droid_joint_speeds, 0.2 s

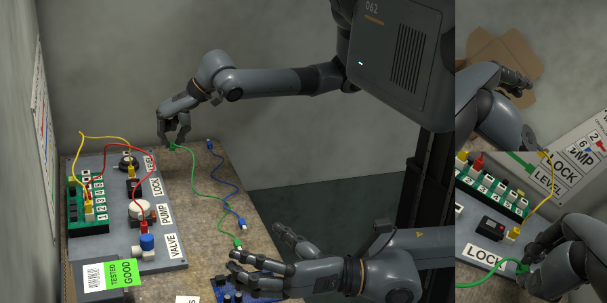R joints -28 25 4 125 8 -61 28, 406 -421 119, 4 -4 -100, 93 -35 5, 0, tips 19 34 123, 24 58 124, 6 44 66, -13 40 59. L joints -30 30 -26 119 19 16 84, 446 138 218, 47 -88 8, -88 -47 -4, 96, tips 17 13 122, 29 -106 123, 6 -107 125, -18 -107 121. Torso joints 791. Base. Camera 788 773 788, -36 -80 -49, -92 40 2

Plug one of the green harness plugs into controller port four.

[0.33, 0.14, 0.25, -0.10, 0.99, -0.05, -0.13, 1.00, 0.000, 0.000, 0.000, 0.000, 0.000, 0.000, 0.000, 0.000, 0.000, 0.000, 0.000, 0.000, 0.00, 0.00, 0.00, 0.00, 0.00, 0.00, 0.00, 0.00, 0.000, 0.000, 0.000, 0.000, 0.000, 0.000, 0.000, 0.000, 0.000, 0.000, 0.000, 0.000, 0.000, 0.000, 0.000, 0.00]
